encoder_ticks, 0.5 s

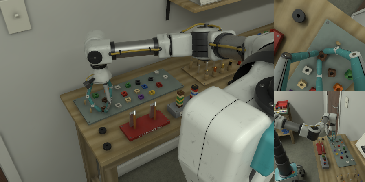R joints 66 26 -79 84 71 -88 62, 619 -104 13, -5 1 -100, 99 -10 -5, 18, tips 0 -8 200, 17 9 200, -16 9 200. Torso joints 419. Camera -102 308 748, 61 -49 -62, -63 -78 -1
2803,2347,1144,3004,2853,1041,2756,18,0,-8,200,17,9,200,-16,9,200,419

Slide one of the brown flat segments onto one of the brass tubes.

2820,2378,1162,3077,2873,1002,2790,2,0,-7,199,13,7,199,-12,7,199,419
